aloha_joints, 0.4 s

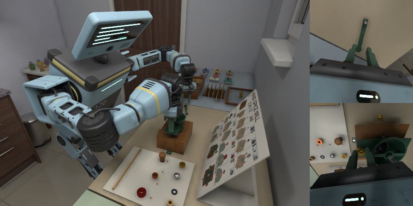R joints 122 23 -81 94 93 -98 -120, 510 -65 126, 0 4 -100, -22 98 4, 24. L joints 134 62 -107 112 95 -83 -21, 472 320 59, 0 0 -100, -94 -34 0, 30. Torso joints 371. Base. Camera 704 -645 577, -37 80 -48, 91 41 -3
[2.346, 1.077, -1.875, 1.958, 1.655, -1.454, -0.367, 0.28, 2.126, 0.393, -1.406, 1.647, 1.631, -1.706, -2.096, 0.22, 0.371, 0.000, 0.000, 0.000]

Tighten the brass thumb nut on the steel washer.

[2.341, 1.076, -1.878, 1.956, 1.652, -1.449, -0.368, 0.28, 2.129, 0.397, -1.425, 1.649, 1.635, -1.687, -1.163, 0.13, 0.373, 0.000, 0.000, 0.000]
